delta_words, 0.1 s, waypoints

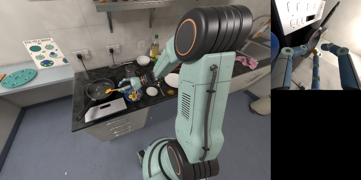R -100 475 387, -91 40 -7, -41 -90 15, 32, tips 0 -24 146, 21 12 146, -20 12 147. Base. Head -20 52. Camera 646, 0 78 62, 100 0 0

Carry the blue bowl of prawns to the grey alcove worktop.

R left 1 tipaway 0 open 1t500500500i500500500m501500500 B500501500
